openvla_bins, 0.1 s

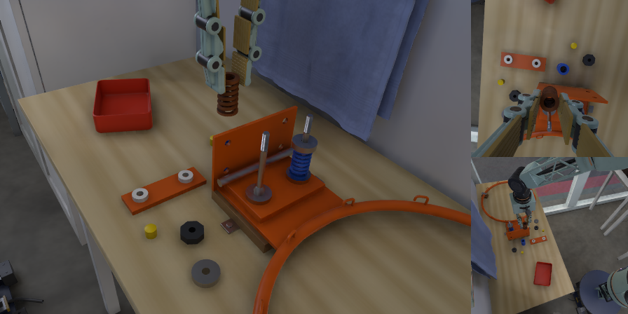R -9 -121 540, -4 79 61, 81 -34 49, 31. Camera 465, 5 -78 -62

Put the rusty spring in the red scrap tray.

114 123 140 128 128 128 31
